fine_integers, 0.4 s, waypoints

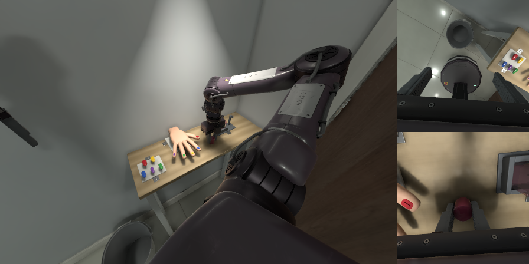R 312 -522 821, 0 0 -100, -42 -91 0, 29. L 512 19 1107, 0 0 -100, 0 -100 0, 110. Base. Head -57 41. Camera 100 -73 1310, 41 -62 -67, -83 -55 0
31168,-52200,82107,30641,-6767,-51,2892,51240,1906,110703,-31393,6,18,11000,0,0,0,-9875,7240

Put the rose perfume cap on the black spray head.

31132,-52195,85801,30640,-6765,-50,0,51261,1879,110692,-31404,4,3,11000,1,8,-1,-9853,7231
